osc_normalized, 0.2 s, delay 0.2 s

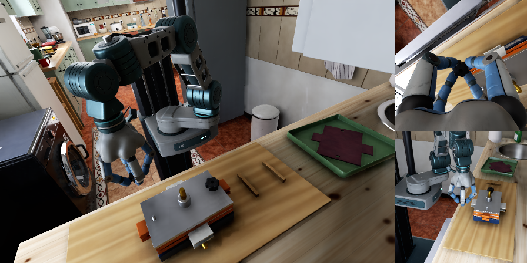R 397 -217 118, 0 0 -100, 98 21 0, 24, tips 0 -23 156, 25 0 157, 0 20 157, -24 0 157. Base. Camera 798 -184 484, -76 31 -58, 45 89 -11

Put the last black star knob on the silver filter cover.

[0.190, 0.014, 0.012, 0.000, 0.000, 0.651, 0.88, 0.000, 0.000, 0.000, 0.000, 0.000, 0.000, 0.000, 0.000, 0.000, 0.000, 0.000, 0.000, 0.000, 0.000, 0.000]
